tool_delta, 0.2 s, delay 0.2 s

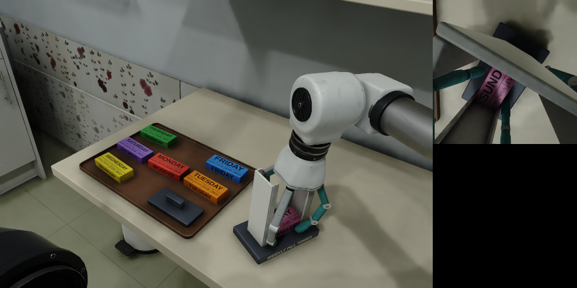R 142 503 455, -5 99 11, 49 12 -86, 63, tips 0 -41 199, 31 19 199, -30 19 199. Camera 1337, 2 57 82, 100 -4 0

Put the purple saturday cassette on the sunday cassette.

R501496457500500500501t500503501i502500500m497500501
